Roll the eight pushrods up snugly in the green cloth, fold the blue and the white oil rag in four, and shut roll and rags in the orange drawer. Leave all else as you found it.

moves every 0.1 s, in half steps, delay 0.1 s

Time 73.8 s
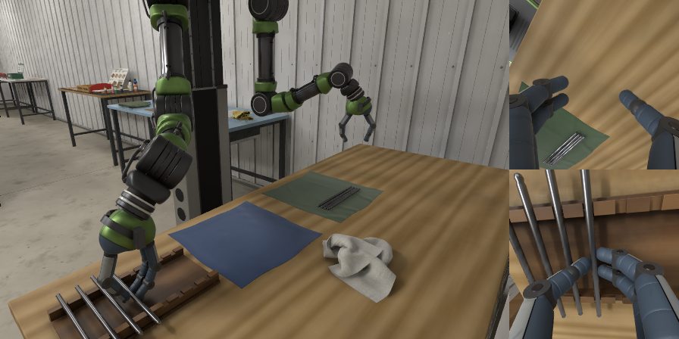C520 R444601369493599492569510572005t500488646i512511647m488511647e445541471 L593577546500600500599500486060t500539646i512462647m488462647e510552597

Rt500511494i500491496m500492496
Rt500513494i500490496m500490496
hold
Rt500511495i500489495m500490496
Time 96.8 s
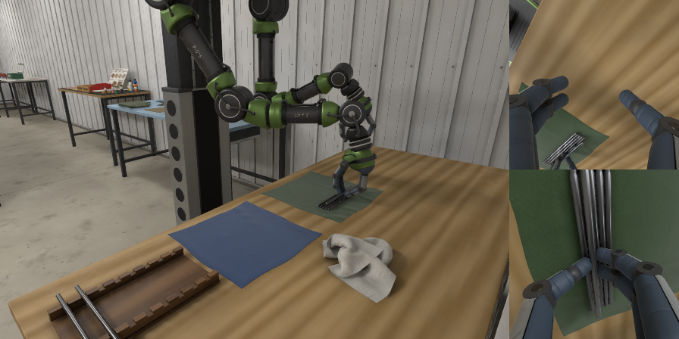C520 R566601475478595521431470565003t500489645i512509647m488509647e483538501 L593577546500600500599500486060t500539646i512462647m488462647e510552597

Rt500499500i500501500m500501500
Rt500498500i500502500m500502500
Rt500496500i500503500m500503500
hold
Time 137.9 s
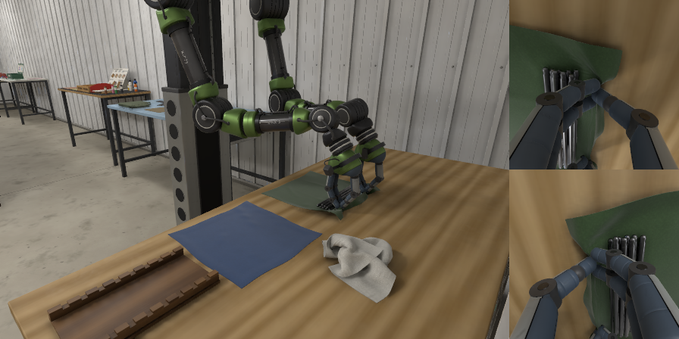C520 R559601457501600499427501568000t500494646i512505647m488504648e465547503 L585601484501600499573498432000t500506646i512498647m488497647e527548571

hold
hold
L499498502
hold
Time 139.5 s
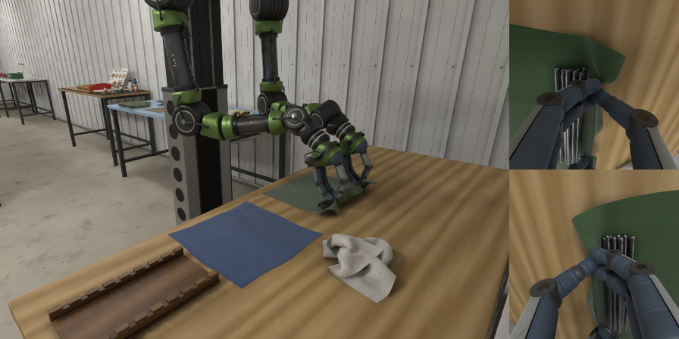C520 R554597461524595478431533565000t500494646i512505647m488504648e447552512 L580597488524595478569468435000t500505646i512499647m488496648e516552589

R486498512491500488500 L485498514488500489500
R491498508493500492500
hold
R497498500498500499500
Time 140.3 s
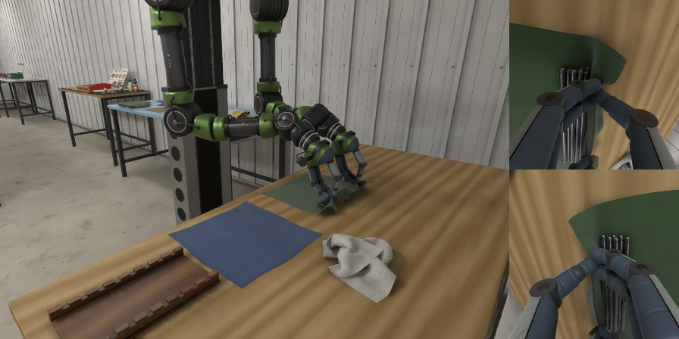C520 R552597463531591471434542562000t500494646i512505647m488504648e440552514 L578597490531591471566458438000t500505646i512499647m488496648e513552596

R499498502
L499498502
hold
hold
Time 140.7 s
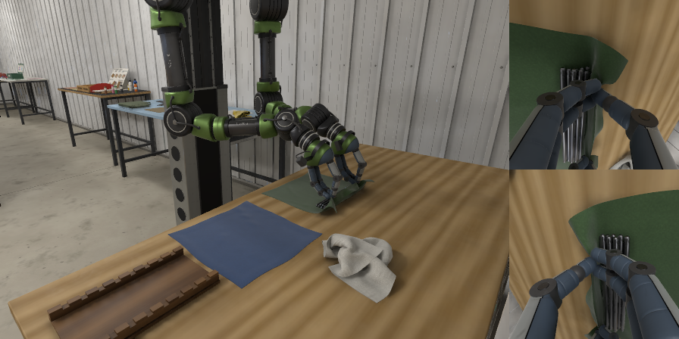C520 R552597463531591471434542562000t500494646i512505647m488504648e440552514 L578597490531591471566458438000t500505646i512499647m488496648e513552596

R496498502 L498498503
R495500504 L496498505
R492500507 L492500507
R488500509 L490500510
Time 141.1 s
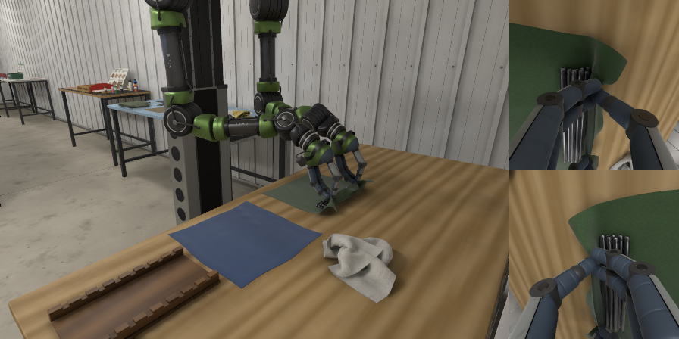C520 R552597463531591471434542562000t500494646i512505647m488504648e440552514 L578596490530591471566458438000t500505646i512499647m488496648e512552596

R486500512 L486500512
R486500512 L486500512
R486500512 L486500512
R486500512 L488500513
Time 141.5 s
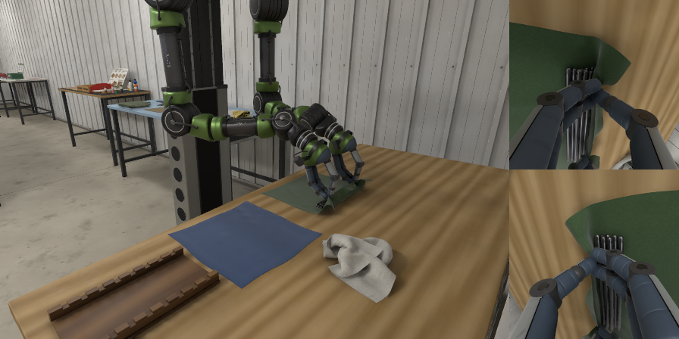C520 R550597465531591471434542562000t500494646i512505647m488504648e438552515 L576597492530591471566458438000t500505646i512499647m488496648e512552598

R486502512 L488502513
R486502512 L486502512
R486502512 L486502512
R488502513 L486502512
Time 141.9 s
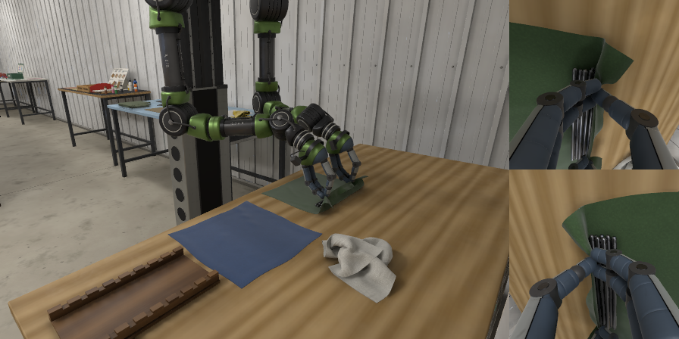C520 R548597467531591471434542562000t500494646i512505647m488504648e436552516 L574597494531591471566458438000t500505646i512499647m488496648e511552600

R489502512 L489504512
R491502508 L491502508
hold
hold
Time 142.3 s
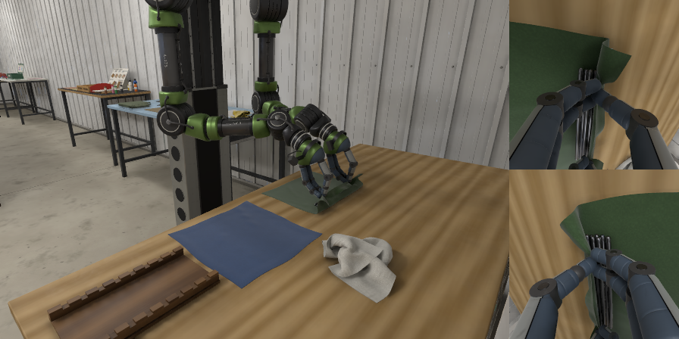C520 R547598468531591471434542562000t500494646i512505647m488504648e434552516 L572598495530591471566458438000t500505646i512499647m488496648e510552602

hold
hold
hold
hold
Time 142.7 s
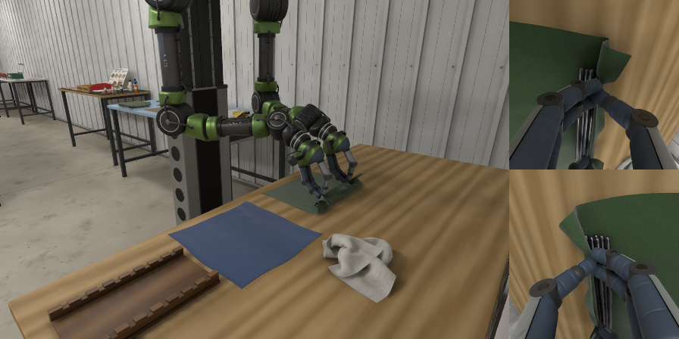C520 R547598468531591471434542562000t500494646i512505647m488504648e434552516 L572598495530591471566458438000t500505646i512499647m488496648e510552602

hold
hold
hold
hold
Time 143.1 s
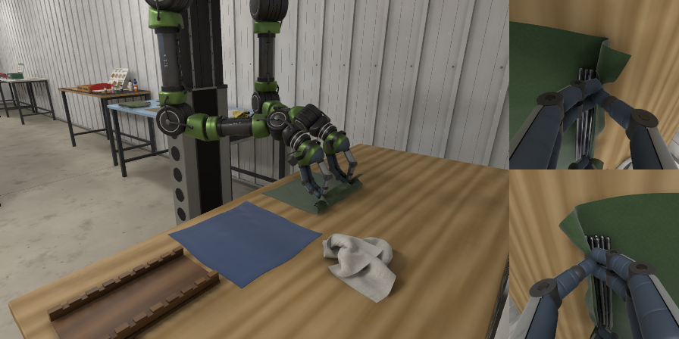C520 R547598468531591471434542562000t500494646i512505647m488504648e434552516 L572598495530591471566458438000t500505646i512499647m488496648e510552602

hold
hold
R496498502502500501500 L498500503502500501500
R495500504504500505500 L496500505503500502500
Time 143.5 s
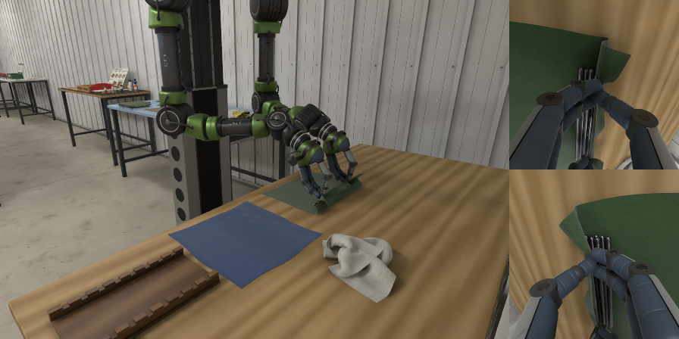C520 R547598468531591471434542562000t500494646i512505647m488504648e434552516 L572598495530591471566458438000t500505646i512499647m488496648e510552602

R494500505507500508500 L495500506507500508500
R492500507512500511500 L492500507512500511500
R492502507512500514500 L491502508515500514500
R491502508514500515500 L490502510515500516500
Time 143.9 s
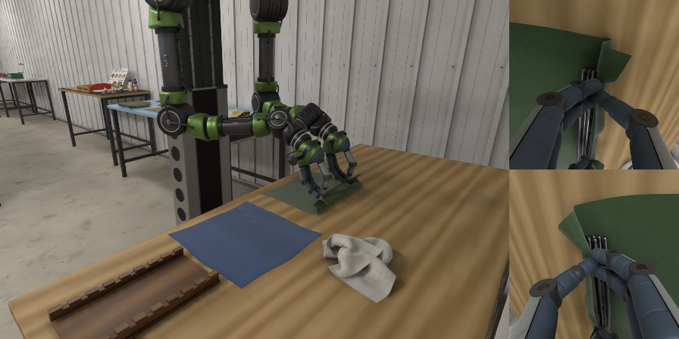C520 R546598469527593474432538563000t500494646i512505647m488504648e435552516 L572598496528593474568462437000t500505646i512499647m488496648e510552601

R491502508515500516500 L490502510515500516500
R490500510515500516500 L490500510514500515500
R491500508513500512500 L492500507512500511500
R492500507508500509500 L492500507508500509500
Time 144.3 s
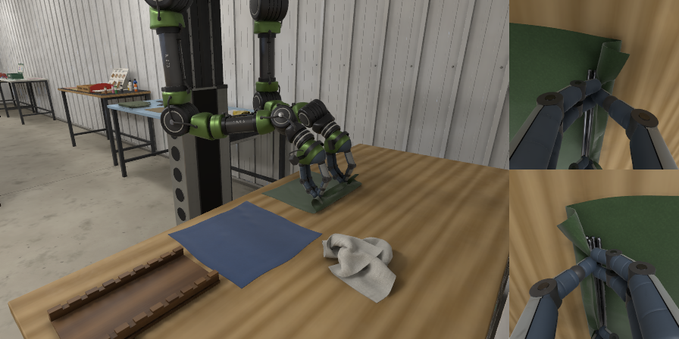C520 R545599470519596482430526566000t500494646i512505647m488504648e438552515 L570599498519596482570474434000t500505646i512499647m488496648e511552598

hold
L496500502503500502500
R499498502502500501500 L499500502502500501500
hold
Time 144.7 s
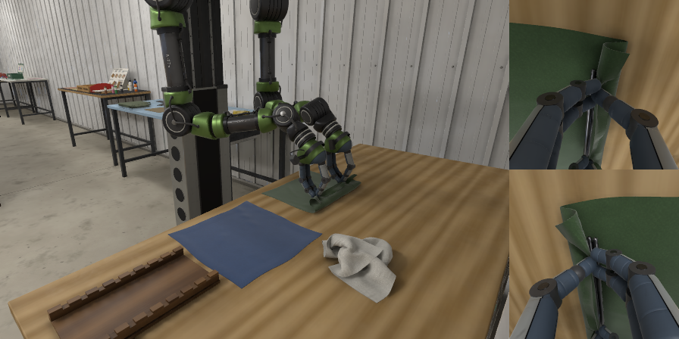C520 R544599471515598485429521567000t500494646i512505647m488504648e439552515 L569599498516598486571479433000t500505646i512499647m488496648e512552597

L499498502
hold
hold
hold
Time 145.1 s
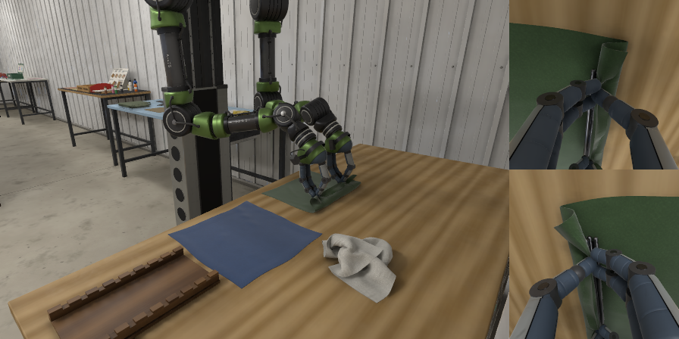C520 R544599471515598486429521567000t500494646i512505647m488504648e440552515 L569599498515598486571479433000t500505646i512499647m488496648e512552596

hold
Rt500511495i500490496m500490495
Rt500505497i500496497m500496497
Rt500495499i500505499m500506499
Rt500490500i500510499m500511499
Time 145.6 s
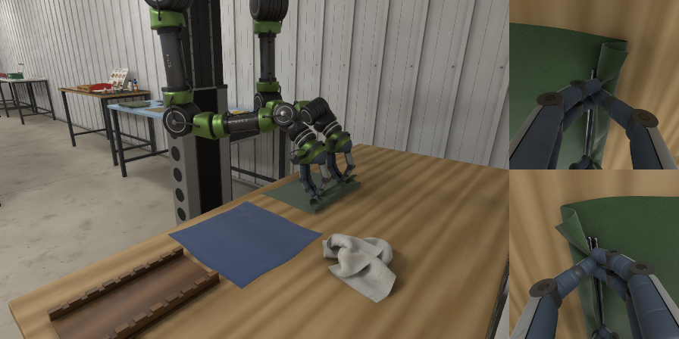C520 R544599471515598486429521567000t500494646i512505647m488504647e440552515 L569599498515598486571479433000t500505646i512499647m488496648e512552596

Rt500489501i500511500m500512500
Rt500492501i500508501m500508501
Rt500497500m500503500
Ri500501500
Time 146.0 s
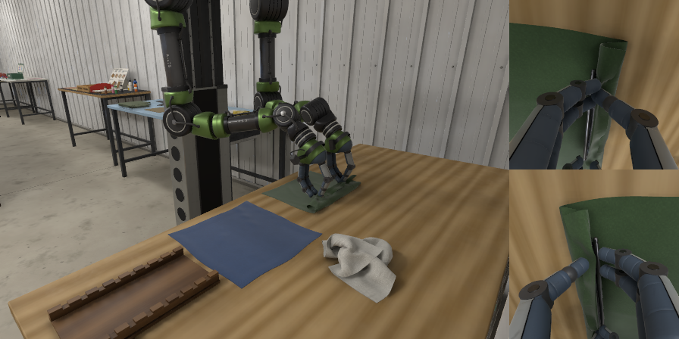C520 R544599471515598486429521567013t500484646i512514647m488515647e440552515 L569599498515598486571479433000t500505646i512499647m488497648e512552596

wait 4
R496496502
R494494505
R488488509
R486484512
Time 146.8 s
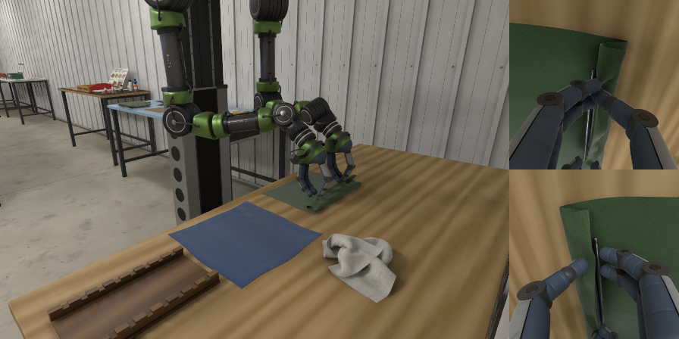C520 R544599471515598486429521567014t500484645i512515647m488515646e440552515 L569599498515598486571479433000t500505646i512499647m488497648e512552596

R485480514
R485478514
R484478515
R484480515
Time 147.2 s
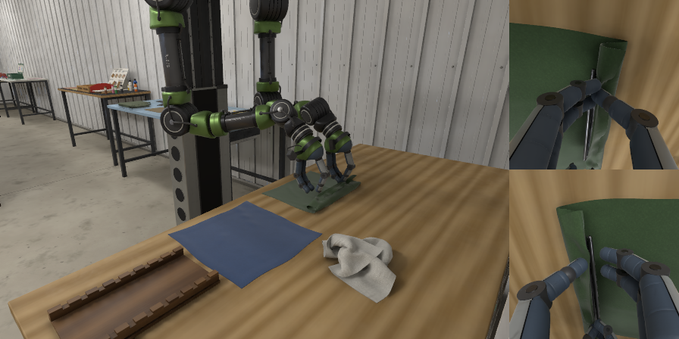C520 R542596473515598486429521567014t500484645i512515647m488515646e437552515 L569599498515598486571479433000t500505646i512499647m488497648e512552596

R488484513
R490486510
hold
hold
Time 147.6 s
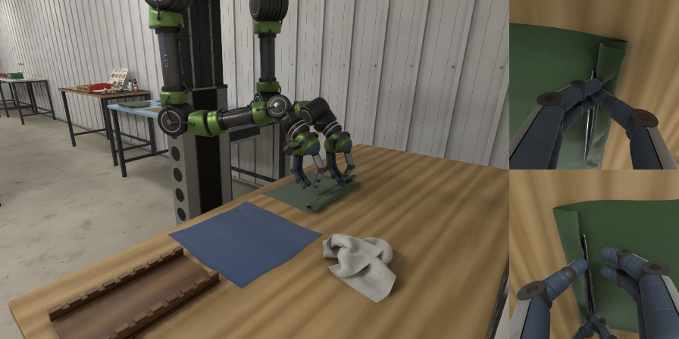C520 R539593475515598486429521567014t500484645i512515647m488515646e435552516 L569599498515598486571479433000t500505646i512499647m488497648e512552596

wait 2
Lt500490495i500506497m500508496
Lt500499498i500498499m500500498
Lt500508500i500488500m500491499
Lt500512500i500486500m500488499
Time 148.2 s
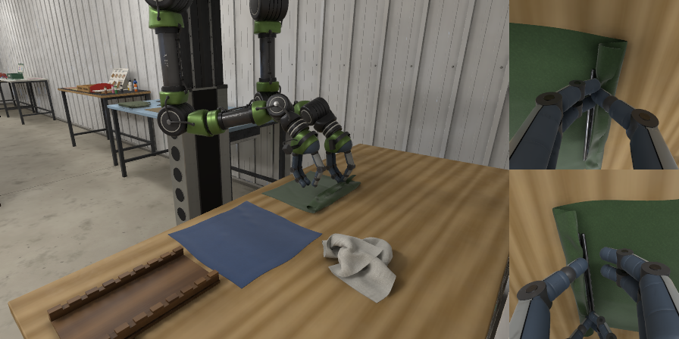C520 R539593475515598486429521567014t500484645i512515647m488515646e435552516 L569599498515598486571479433000t500506645i512498646m488496647e512552596

Lt500512501m500487500
Lt500507500m500493500
Lt500502500
hold
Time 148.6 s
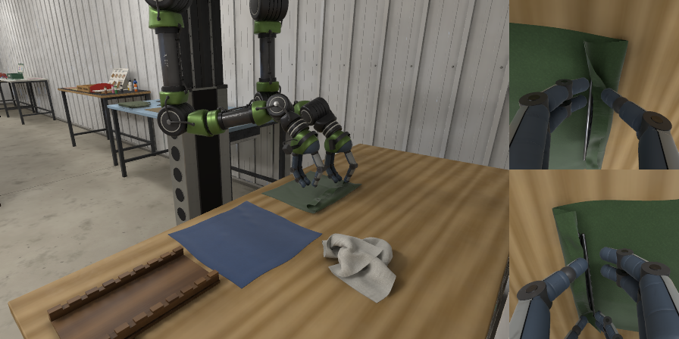C520 R539593475515598486429521567014t500484645i512515647m488515646e435552516 L569599498515598486571479433016t500517645i512485647m488484646e512552596

Li500499500
hold
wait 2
R498498503t500499500i500501500m500502500 L498496503
R495498504 L496494505
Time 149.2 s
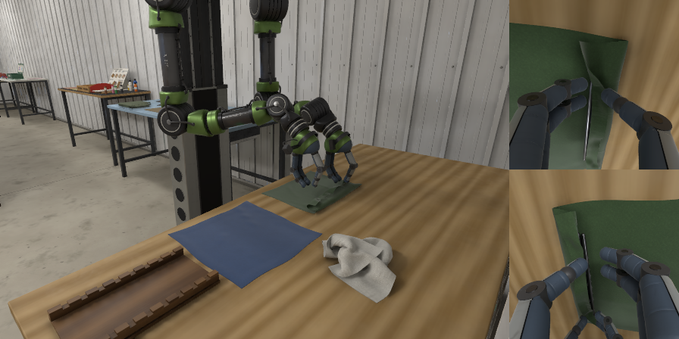C520 R539593475515598486429521567014t500484645i512515647m488515646e435552516 L569599498515598486571479433016t500517645i512484647m488484646e512552596

R491498506 L492488507
R487500508 L490484510
R483500510 L486478512
R479500512 L482476517
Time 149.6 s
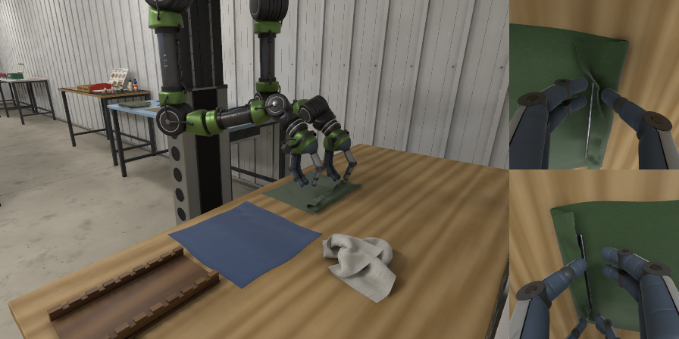C520 R538593476515598486429521567016t500483645i512516647m488517646e434552516 L568597499515598486571479433016t500517645i512484647m488484646e512552597

R474498515502500501500 L478478526502498501500
R467500518502500504500 L474480535502498504500
R453502523505500506500 L465486554505496506500
R442504527508500509500 L455494574510494510500
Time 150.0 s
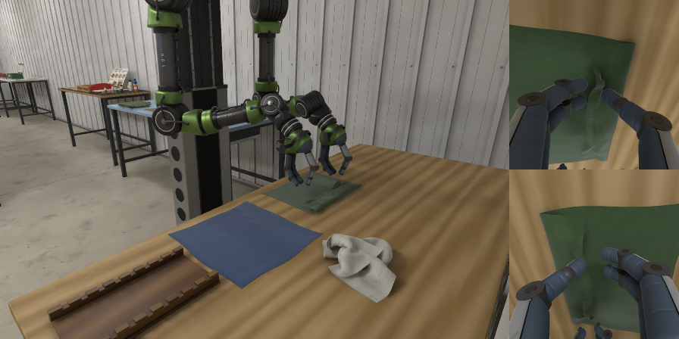C520 R534593478514598487429519567017t500483645i512516647m488517646e430552517 L565594503514598487572480434016t500517645i512484647m488484646e510552601

R431508533512500511500 L446504589510492513500
R424514538512500514500 L441512596512490514500
R423520543510500513500 L439520592510490513500
R428524543508500509500 L445524581510492510500
